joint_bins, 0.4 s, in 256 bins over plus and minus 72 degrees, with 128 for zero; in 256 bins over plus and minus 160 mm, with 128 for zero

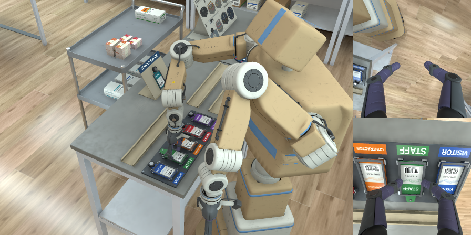R joints 83 14 -112 91 -67 -8 113, 364 -151 40, 1 -1 -100, 59 81 0, 41, tips 0 -29 146, 0 28 147. L joints 139 -17 146 126 36 19 73, 324 333 226, 0 0 -100, 22 98 0, 53, tips 0 35 146, 0 -35 147. Torso joints 620. Base. Camera 492 925 1204, -9 -74 -66, -99 13 0

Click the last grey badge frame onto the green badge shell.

128 128 128 128 128 128 128 117 128 109 132 128 152 133 128 128 128 128 128 128 128 108 128 128 128 128 128 128 128 128 128 128
